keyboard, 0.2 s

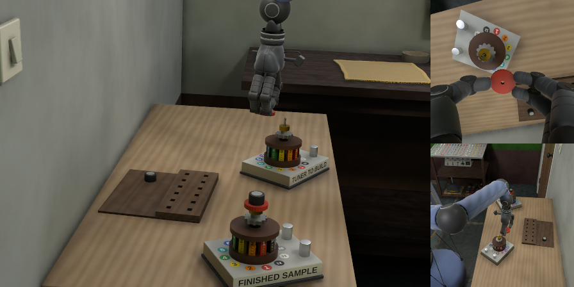R 151 534 1766, -2 100 -1, -36 -1 -93, 35, tips 0 -29 159, 15 27 160, -15 28 160. Base. Camera 718, 1 33 94, 100 -4 0

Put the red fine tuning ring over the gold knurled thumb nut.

> d32 r2 w14 x15
